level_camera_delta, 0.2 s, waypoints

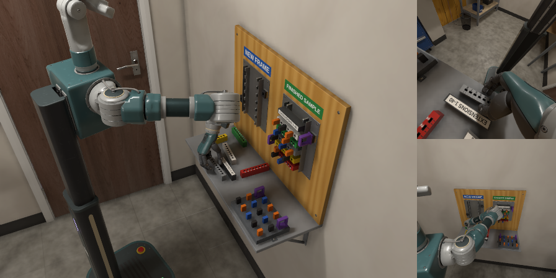R -4 1039 1151, 38 90 -19, -83 24 -50, 28, tips 15 25 125, 23 68 125, 6 69 125, -10 40 66, -21 39 60. Base. Camera 1974, -2 62 79, 100 3 0

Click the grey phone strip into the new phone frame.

R500506500500500500501t500500499i500500500m500500500r500500500l500500500 B500500500
